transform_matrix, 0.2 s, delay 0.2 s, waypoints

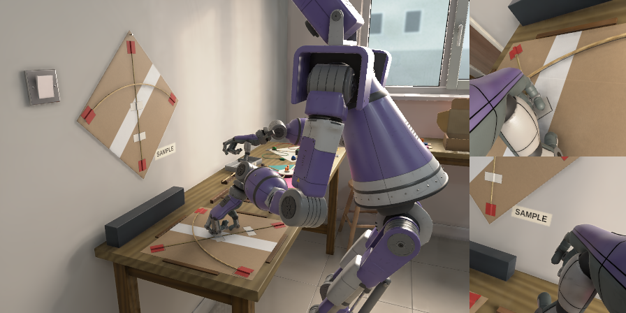R 518 -141 166, 32 47 -82, 91 8 40, 29, tips 15 16 107, 16 78 107, 6 44 74, -10 40 66. L 393 153 -2, -6 -7 -100, -66 -74 9, 23, tips 17 -21 107, 17 -73 107, 7 -44 74, -10 -41 66. Base. Camera -157 1078 561, 46 -85 -27, -88 -47 -2
right matrix: -0.259 0.911 0.322 0.518 0.880 0.085 0.467 -0.141 0.398 0.404 -0.824 0.166; gripper: 0.029; thumb: 0.015 0.016 0.107; index: 0.016 0.078 0.107; middle: 0.006 0.044 0.074; ring: -0.010 0.040 0.066
left matrix: 0.747 -0.663 -0.056 0.393 -0.665 -0.744 -0.070 0.153 0.005 0.090 -0.996 -0.002; gripper: 0.023; thumb: 0.017 -0.021 0.107; index: 0.017 -0.073 0.107; middle: 0.007 -0.044 0.074; ring: -0.010 -0.041 0.066
base: 0.000 0.000 0.000

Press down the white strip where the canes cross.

right matrix: -0.259 0.911 0.322 0.519 0.880 0.085 0.467 -0.140 0.398 0.404 -0.823 0.166; gripper: 0.030; thumb: 0.016 0.016 0.107; index: 0.016 0.079 0.108; ring: -0.009 0.040 0.066
left matrix: 0.743 -0.665 -0.071 0.384 -0.669 -0.739 -0.078 0.176 -0.001 0.106 -0.994 0.043; gripper: 0.048; thumb: 0.015 -0.005 0.123; index: 0.015 -0.092 0.124
